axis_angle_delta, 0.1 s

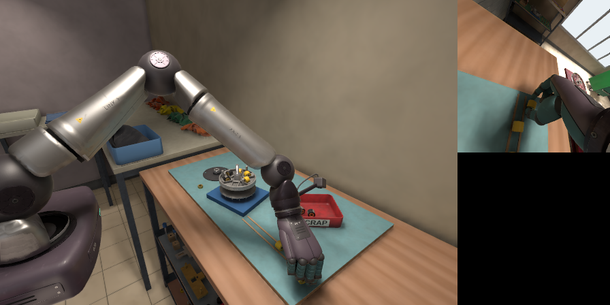R 561 -179 35, 0 0 -100, -9 -100 0, 12, tips 15 28 124, 15 66 126, 7 44 74, -10 40 66, -21 39 60. Base. Camera 273 -457 502, 35 84 -41, 92 -40 -3

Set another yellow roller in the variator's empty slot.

position: -0.1 0.0 -0.1; rotation: 0.52 0.11 0.84 0.1; gripper: 1.1; thumb: 0.0 0.2 0.0; index: 0.0 -0.3 0.0; middle: 0.0 -0.1 0.0; ring: 0.0 0.0 -0.1; little: 0.0 0.0 0.0
base: 0.0 0.0 0.0
